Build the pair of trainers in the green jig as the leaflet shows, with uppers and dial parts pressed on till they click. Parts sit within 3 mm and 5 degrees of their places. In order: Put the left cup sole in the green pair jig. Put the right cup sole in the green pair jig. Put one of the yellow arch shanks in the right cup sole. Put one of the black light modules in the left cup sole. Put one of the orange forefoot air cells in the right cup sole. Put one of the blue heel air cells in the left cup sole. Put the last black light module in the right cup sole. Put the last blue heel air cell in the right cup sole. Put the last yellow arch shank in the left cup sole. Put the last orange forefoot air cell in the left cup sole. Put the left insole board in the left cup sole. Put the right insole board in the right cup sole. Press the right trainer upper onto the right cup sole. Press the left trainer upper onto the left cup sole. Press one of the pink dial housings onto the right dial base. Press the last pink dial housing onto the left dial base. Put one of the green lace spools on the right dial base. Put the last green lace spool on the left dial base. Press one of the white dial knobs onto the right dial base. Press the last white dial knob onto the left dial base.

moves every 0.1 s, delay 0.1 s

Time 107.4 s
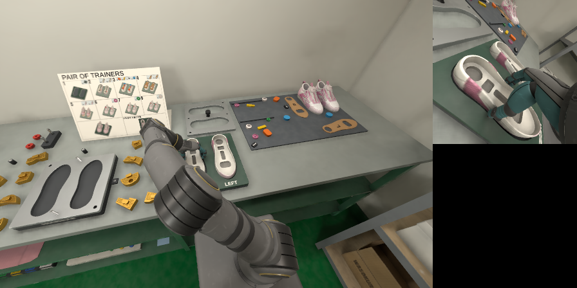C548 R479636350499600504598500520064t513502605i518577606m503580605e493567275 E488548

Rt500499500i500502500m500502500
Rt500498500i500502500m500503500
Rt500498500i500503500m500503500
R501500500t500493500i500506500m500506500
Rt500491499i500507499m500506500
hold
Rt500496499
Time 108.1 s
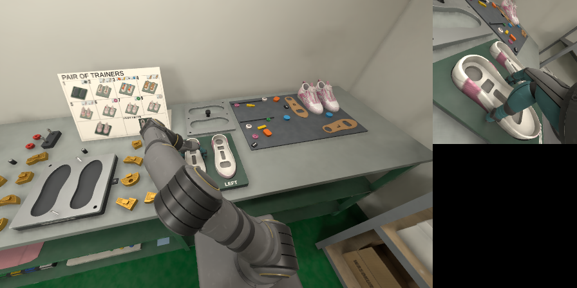C548 R479636350499600504598500520079t513495605i518585605m503587605e493567275 E488548

Ri500501500
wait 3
R501493501
R501486501
R501476500
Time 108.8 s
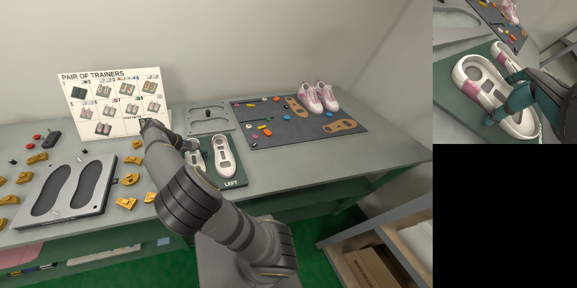C548 R479636350499600504598500520081t513491604i518587605m503588605e493567275 E488548

R501471500
R501477500
R501488501
hold
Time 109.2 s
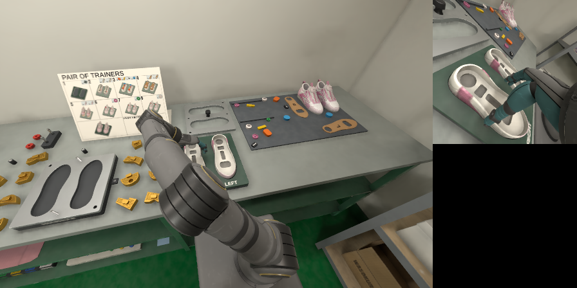C548 R479627350499600505598500520081t513491604i518587605m503588605e496564275 E488548

hold
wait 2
Ri499502500m500495500
Rt500499500i497502499m500473495
Ri496502499m501454477
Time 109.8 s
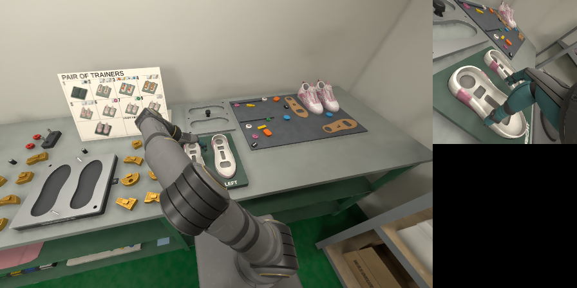C548 R479626350499600504598500520081t513491604i518587605m503587605e496564275 E488548

Ri496501499m502457464
Rm502476466
Rm501492481
Rm500498493
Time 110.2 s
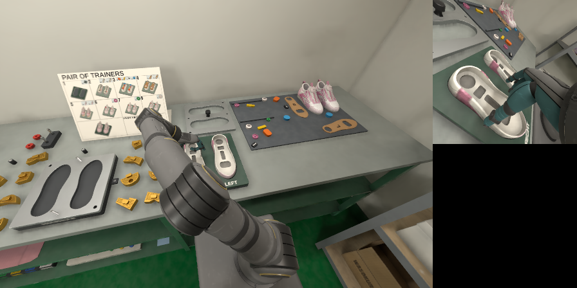C548 R479626350499600504598500520061t513490603i513589604m505538572e496564275 E488548

Rm500499495
hold
hold
R508499509t500504501i500496501
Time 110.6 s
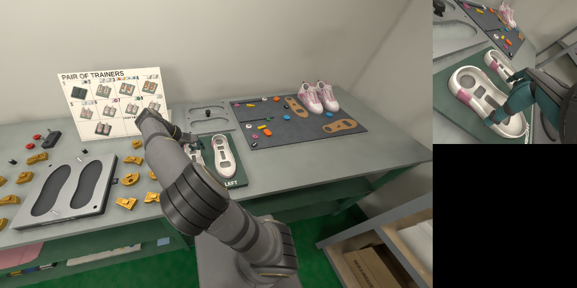C548 R479626350499600504598500520060t513490603i513589604m505536563e496564275 E488548

R517500521500499500500t500506501i500491502
R531500537500497500500t500508501
R542501549499496500500t500510502i500489502m500500499
R551501555499496500500t500502500i500497500m500501500
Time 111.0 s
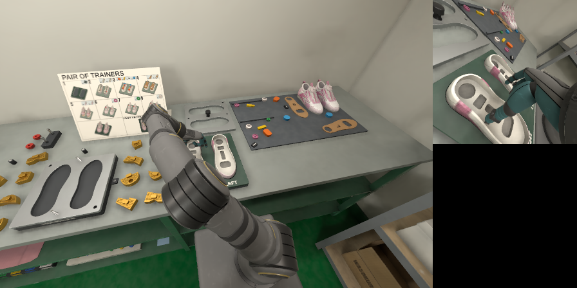C548 R484627356499600504598500522051t513496604i513582605m505536562e496565278 E488548

R556501556499496500500t500503500i500496500
R559501552500495500500m500500501
R562501549500495500500t500502500
R565500544500495500500t500503500
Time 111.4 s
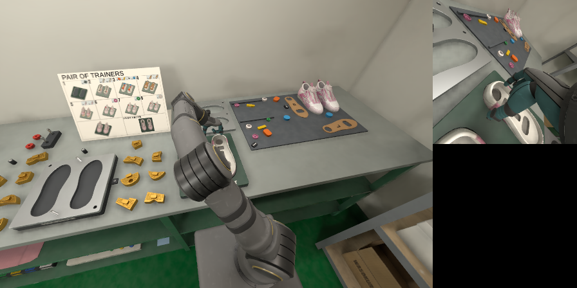C548 R503627375499600502596500527043t513501605i513576606m505537562e498567290 E488548

R568500541500495499500
R570500536500495499500t500501500i500498500m500500499
R571501532500495500500t500514500i500484499m500500498
R574501528500496500500t499500500i499500500m500500499
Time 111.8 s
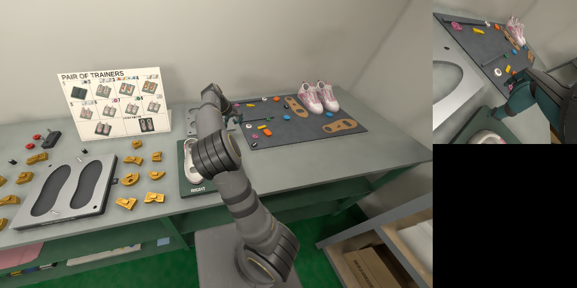C548 R530628392500600501594500533040t513503605i513574606m505537562e507570303 E488548

R574502524500496500500t500515499i500486499m500500499
R570506519500496499500t500495499i500508500m500500501
R561510515500496499500
R540515509500497500500
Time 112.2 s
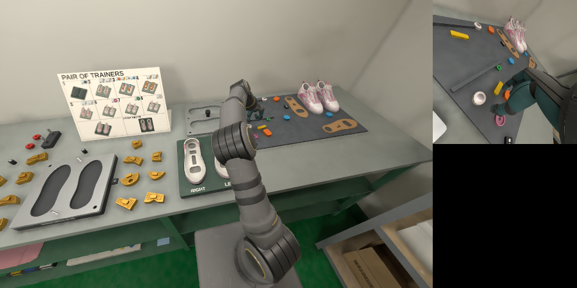C548 R552628399500600500593500537025t513513605i513565606m505537561e515572310 E488548

R519517505
R505513502t500498500
hold
hold
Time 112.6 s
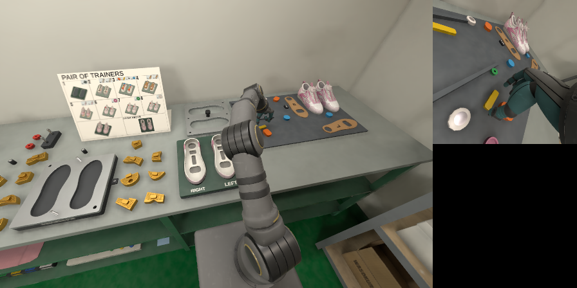C548 R562634402500600500592500539039t513504604i513574606m505537562e519574314 E488548

hold
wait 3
R499499499
hold
hold
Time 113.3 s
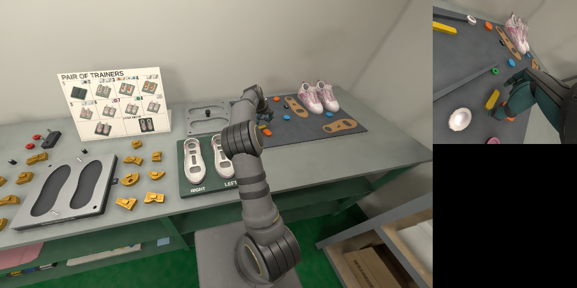C548 R562634402500600500592500539039t513504604i513574606m505537562e519574314 E488548

R501500500
hold
hold
R500504500
R500508500
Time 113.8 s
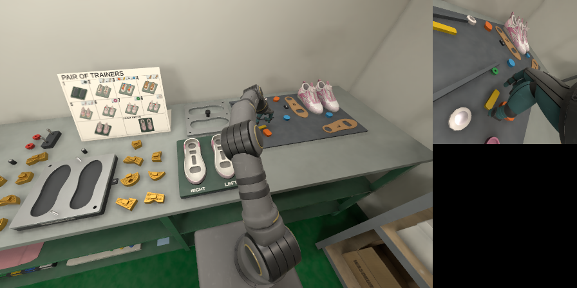C548 R562634402500600500592500539039t513504604i513574606m505537562e519574314 E488548

R500511501
R500511501
R500511501
R500511500
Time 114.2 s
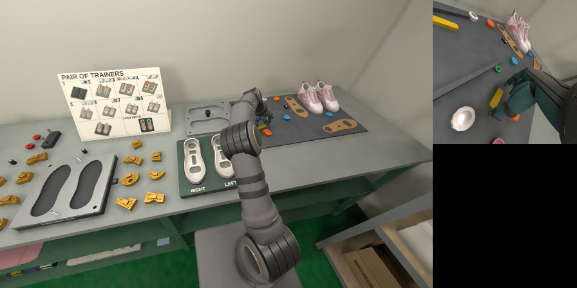C548 R562638402500600500592500539039t513504604i513574606m505537562e519575315 E488548

hold
hold
hold
R501500500t500503500i500499500
Rt500505500i500496500
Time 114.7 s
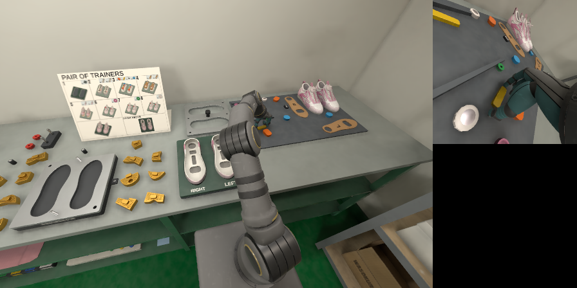C548 R562640402500600500592500539039t513504604i513574606m505537562e518576315 E488548

Rt500505500
Rt500504500i500496500
Rt500504500i500496500
Rt500504500i500496500
Rt500504500i500496500
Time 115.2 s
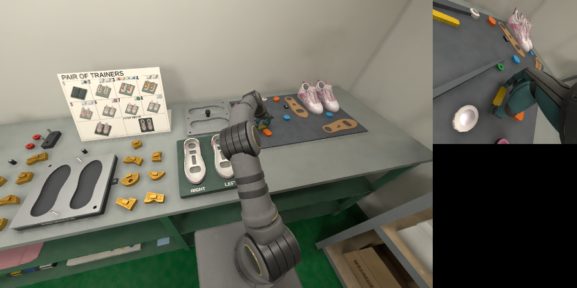C548 R562640402500600500592500539031t513510604i513570606m505537562e518576315 E488548

Rt500501500i500499500
Rt500505500i500495500m500500498
Rt500506499i500494499m500500497
Rt500507499i500492499
Rm500500497
Rt501507500
Ri501493500m500500497
Rt500507500
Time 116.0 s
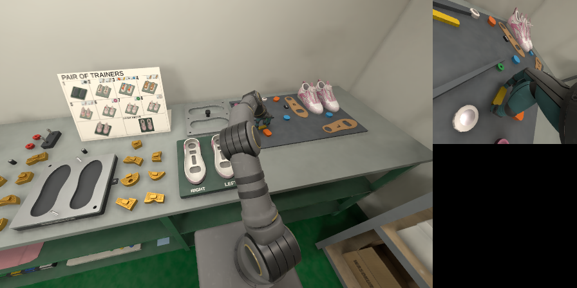C548 R562640402500600500592500539028t513511604i512568605m505537558e518576315 E488548

hold
Rm500500498
R500496500
R500491500
R500480500
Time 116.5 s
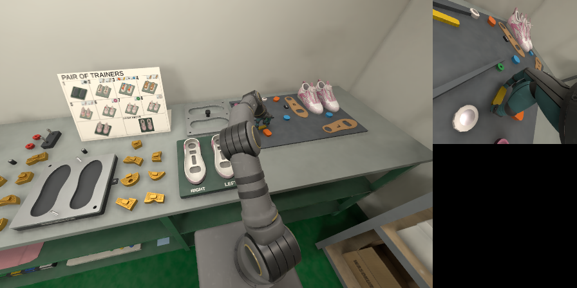C548 R562640402500600500592500539028t513511605i513568606m505537555e519576315 E488548

R500473500
R501477500
hold
hold
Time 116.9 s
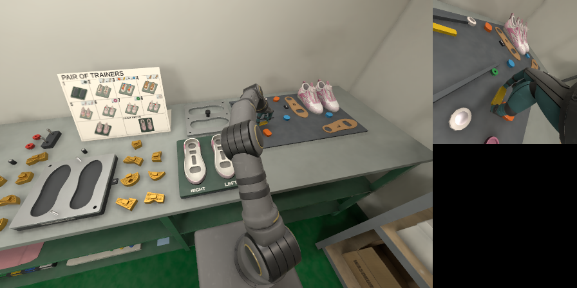C548 R562633402500600500592500539028t513511605i513568606m505537555e519574314 E488548

hold
hold
B500493500
B500480500
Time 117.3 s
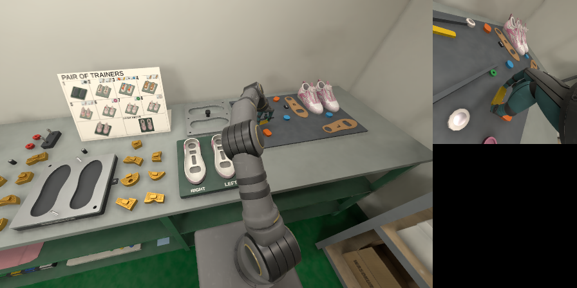C548 R562632402500600500592500539028t513511605i513568606m505537555e521574314 E488548

B500466500
B500455500
B500446500
B500440500
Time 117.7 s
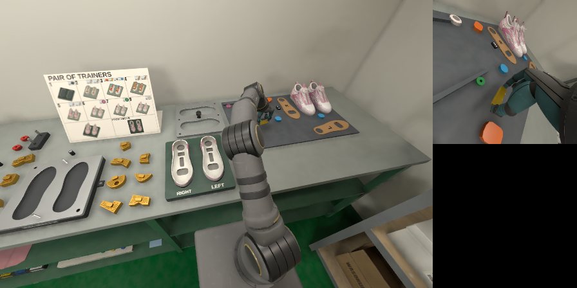C548 R562632402500600500592500539028t513511605i513568606m505537555e520574314 E488548

B500438501
B500439501
B500444500
B500452500
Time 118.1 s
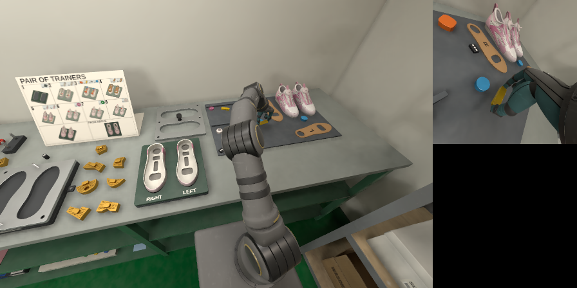C548 R562632402500600500592500539028t513511605i513568606m505537555e516574313 E488548

B500463500
B500476500
B500489500
hold
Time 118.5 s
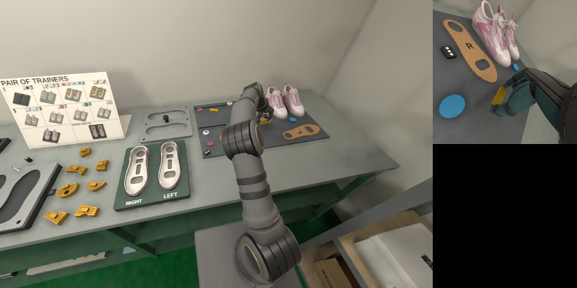C548 R562632402500600500592500539028t513511605i513568606m505537555e518574313 E488548

hold
hold
hold
R489499500500497500500
R475499501500494500500
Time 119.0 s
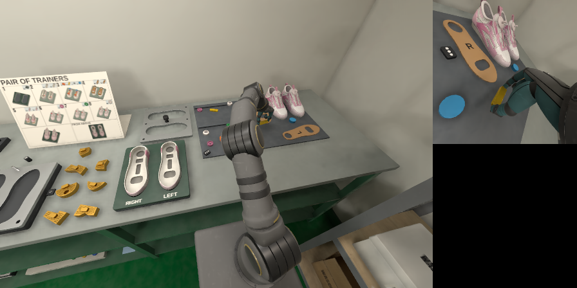C548 R562632402500600500592500539028t513511605i513568606m505537555e520574314 E488548

R455498502500489500500
R441497502500486500500
R431497500500483500500
R428497498500483500500
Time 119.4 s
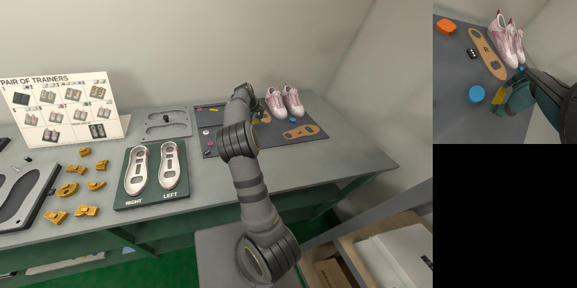C548 R545631402500600500586500552028t513511605i513568606m505537555e513571309 E488548

R428497495500482500500
R428497492500482501500
R429497488500482501500
R429497485499482501500
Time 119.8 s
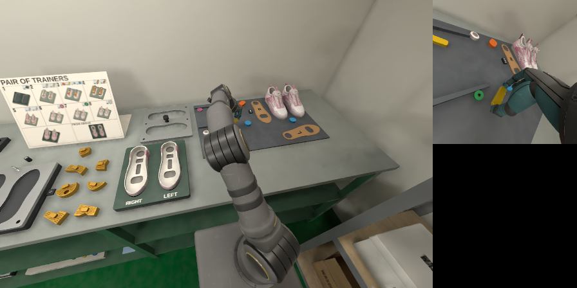C548 R523630401500600501574499567028t513511605i513568606m505537555e509569304 E488548

R430497482499482500500
R432497479500482500500
R433497474500482500500
R435496471500482501500
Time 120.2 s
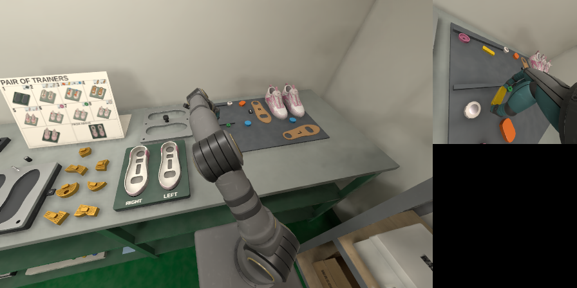C548 R494629393500600500554500584028t513511605i513568606m505537555e503567295 E488548

R435497468499482501500
R437497466499482500500
R439497462500482500500
R441497459500482500500
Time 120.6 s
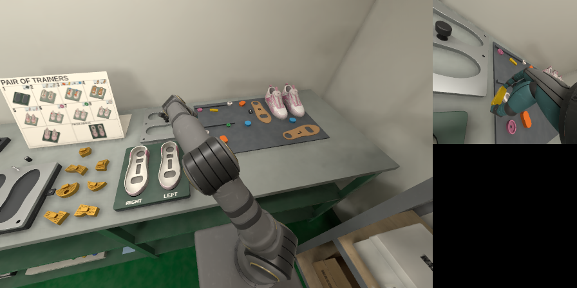C548 R470628382500600500534500594028t513511605i513568606m505537555e501565288 E488548

R444497456500482501500
R445497454499482501500
R448496451500482501500
R450497448500482500500
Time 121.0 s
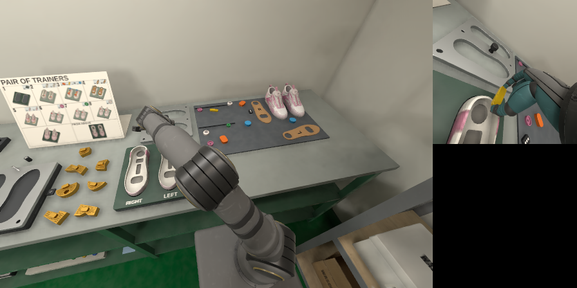C548 R450627366500600500512500599028t513511605i513568606m505537555e500563280 E488548

R454497445500482500500
R456498444499482500500
R461502448499483500500
R467508455499485500500
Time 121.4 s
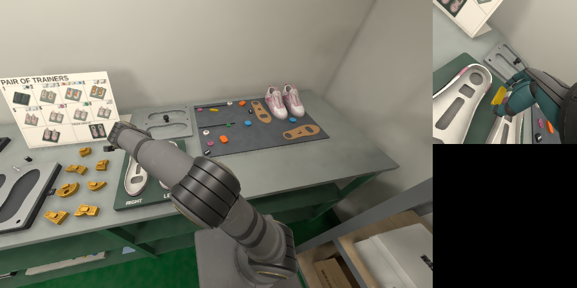C548 R435627348500600500492500600028t513511605i513568606m505537555e500561275 E488548

R480514472
R491516487
R499511497500499501500
R501505500
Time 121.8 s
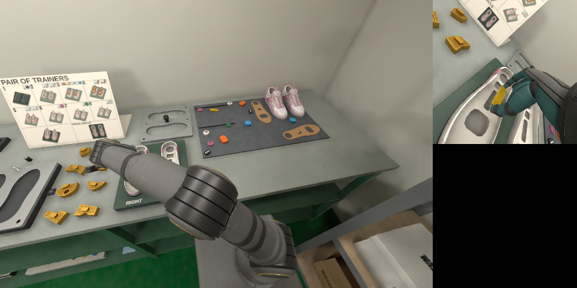C548 R426631336500600500479500598028t513511605i513568606m505537555e499562272 E488548

hold
hold
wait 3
R502499502
hold
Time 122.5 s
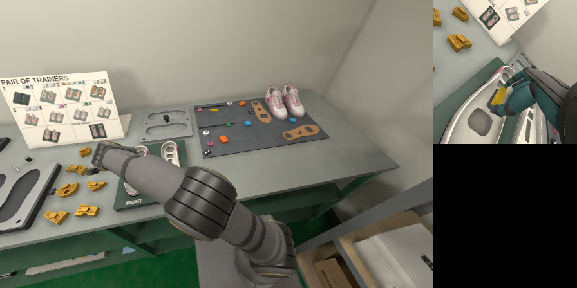C548 R426632336499600500479500598028t513511605i513568606m505537555e498562272 E488548

hold
hold
R500505500
R500510500501501499500
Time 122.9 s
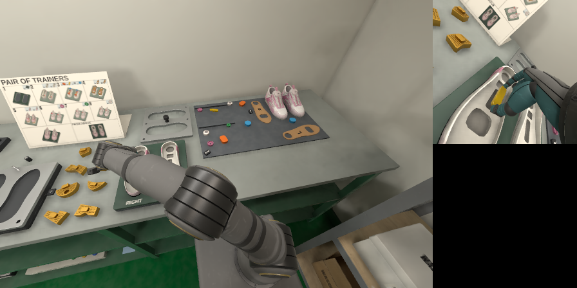C548 R426632336499600500479500598028t513511605i513568606m505537555e499562272 E488548

R500512500
R501510500
R501506501
Rt501506499i501495499
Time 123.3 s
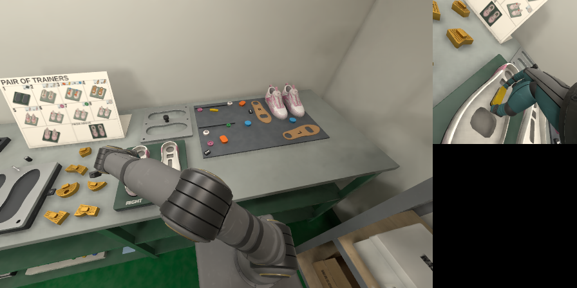C548 R426636336500600501480499598028t513511605i513568606m505537555e497563272 E488548

Rt500502500i500498500
R501501500t500499500i500501500
Rt500499500i500501500
Rt500498500i500502500
Rt500497500i500502500
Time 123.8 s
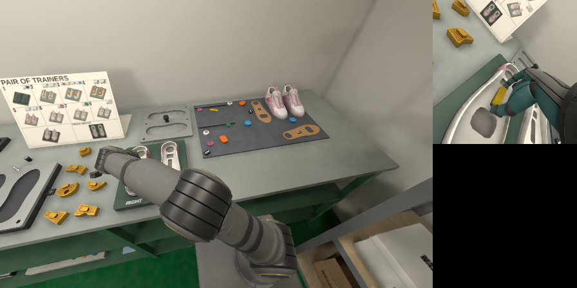C548 R426636336500600501480500598030t512511605i513570605m505537555e497563272 E488548

Rt500496500i500502500
Rt500495500
hold
Rt500496500m500500501
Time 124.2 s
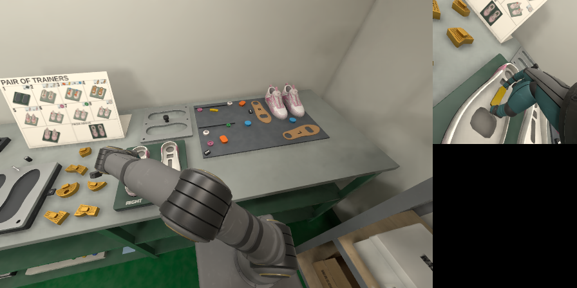C548 R426636336500600500480500598034t512508605i513572605m505537555e497563272 E488548

Rt500498500
hold
hold
R501496501
R502491502t500502500i500497500m500500507
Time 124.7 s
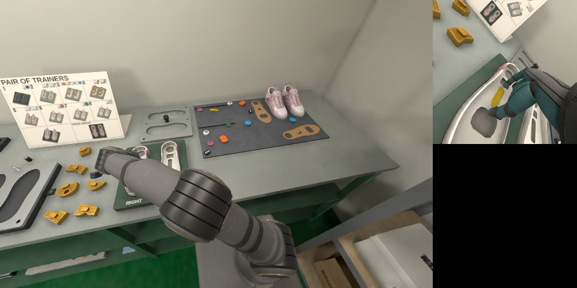C548 R426636336500600501480499598036t512506605i513572605m505537556e497563272 E488548

R509481509500498500500t500504500i500496500
R519474519499495500500t501515499i501486499m500500503
R534477533499492500500t500501500i500498500m500500502
R547485542500489501500t500503500i500496500
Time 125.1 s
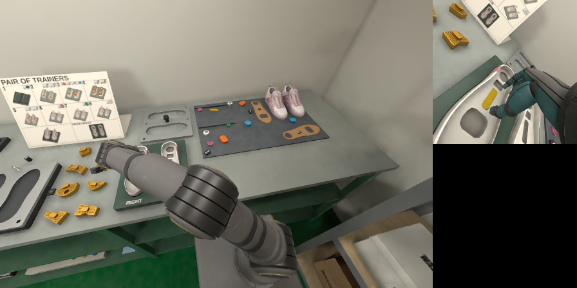C548 R429631339501600500478500597028t513511605i513566605m505537562e500561273 E488548

R557491545500487500500t500503500i500498500m500500501
R563493542500485500500t500504500i500496500
R567493535500485500500t500504500
R571492528500485500500t500508499i500491499m500500499
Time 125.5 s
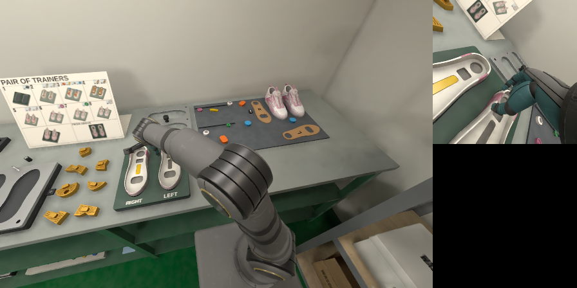C548 R450627355500600500461500592020t513516604i513561605m505536562e516554279 E488548

R573492519500484500500t501518496i502482495m500500497
R575492512500484500500t500503500i500498500m500501500
R574495503500484500500t500495501i499507501m500500501
R568500497500485500500
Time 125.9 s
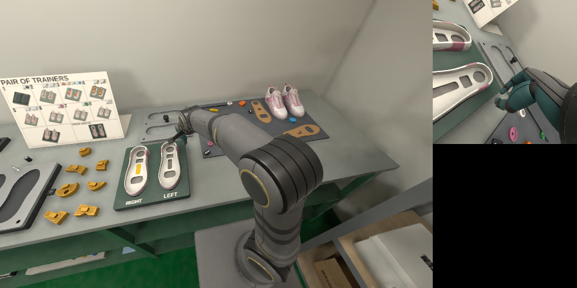C548 R476624362500600500444500583006t513526603i514552604m505537561e530551276 E488548

R550513495500488500500i499506501
R530526496499492500500
R514530498499496499500
R505526500
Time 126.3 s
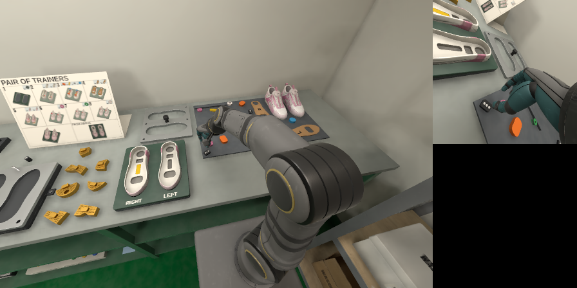C548 R492628360499600500434499575017t513518604i513560605m505536562e533550274 E488548

R502515500
hold
hold
hold
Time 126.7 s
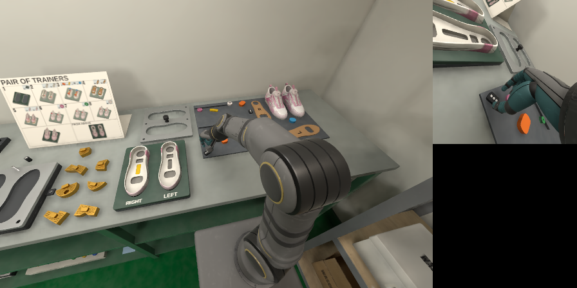C548 R493635360500600500433500574018t513518605i513561606m505536562e532551277 E488548

hold
hold
hold
R499500500
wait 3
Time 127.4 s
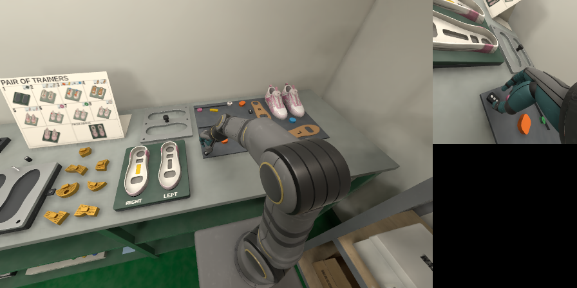C548 R493635360500600499433500574018t513518605i513561606m505536562e532551277 E488548

R501506501
R501511501
R501516501
R501515500501500500500
R501511500
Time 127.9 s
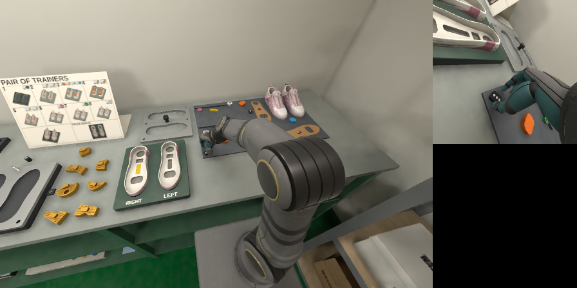C548 R493638360500600500433500574018t513518605i513561606m505536562e531551278 E488548

hold
hold
Rt500504500i500497500
Rt500506500i500494500
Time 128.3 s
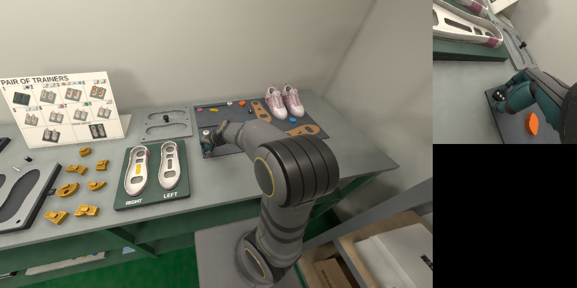C548 R493640360500600500433500574018t513518605i513560605m505536562e530551279 E488548

hold
Rt500505500i500494500
Rt500504500i501494500
Rt500504500i501493500
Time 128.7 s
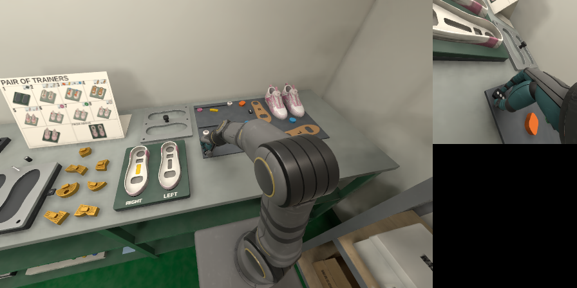C548 R493640360500600500433500574009t513524605i513556606m505536562e530551279 E488548

Rt500501500i500496499
Rt500506498i501492497m500500499
Rt500507498i501492497m500500497
Rt500509498i501491498
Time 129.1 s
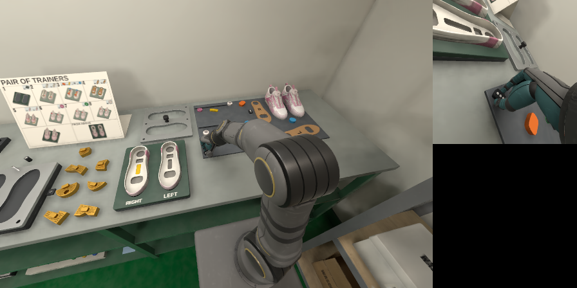C548 R493640360500600500433500574008t513524605i513553605m505537562e530551279 E488548

Ri501492498m500500497
Rm500500497
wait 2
R500498501t501509498m500500497
R499493501
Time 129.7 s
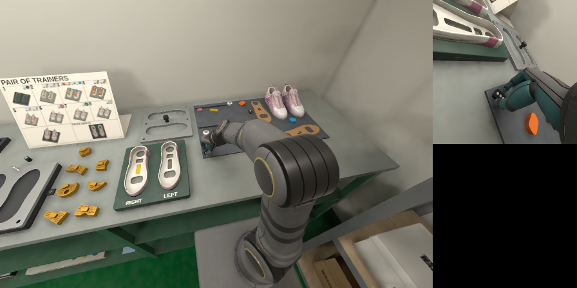C548 R493640360500600500433500574007t513525605i513553606m505537557e530551279 E488548

R494480502500503500500
R485470503500507500500
R467472504500513500500
R450480505500519500500
